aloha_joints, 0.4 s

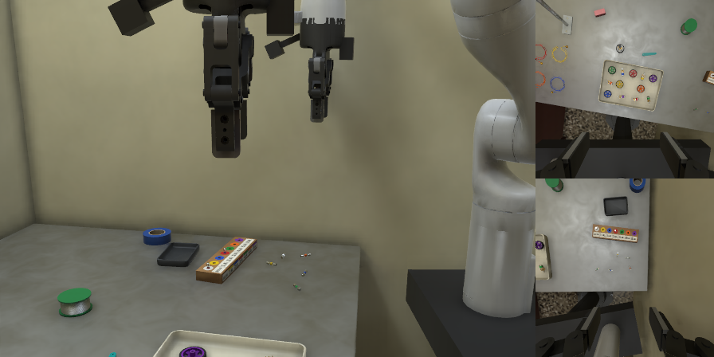R joints -138 -37 -68 106 -35 90 -116, 338 -453 286, 1 0 -100, -19 -98 0, 63. L joints 43 30 3 62 -1 88 140, 453 -20 306, 0 0 -100, 0 -100 0, 85. Camera 416 404 368, 1 -97 -23, -100 -1 0
[0.751, 0.528, 0.047, 1.086, -0.023, 1.528, 2.435, 1.00, -2.409, -0.648, -1.185, 1.842, -0.605, 1.568, -2.031, 0.74]

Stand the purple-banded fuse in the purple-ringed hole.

[0.597, 0.378, 0.046, 1.320, -0.017, 1.444, 2.590, 1.00, -2.460, -0.716, -1.233, 1.870, -0.705, 1.535, -2.123, 0.17]
